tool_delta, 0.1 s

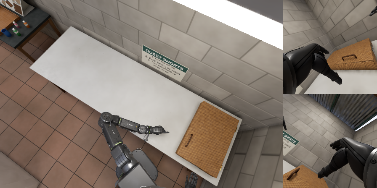R 410 1322 -183, 33 36 87, 16 -93 33, 81, tips 12 -10 103, 18 89 104, 3 89 106, -11 90 102, -23 88 86. L 218 1320 132, 59 80 -10, -81 58 -11, 60, tips 13 11 103, 13 -88 104, 6 -37 63, -8 -34 55, -18 -33 50. Base. Camera 1583, 3 94 34, 100 -3 0

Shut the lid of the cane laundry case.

done
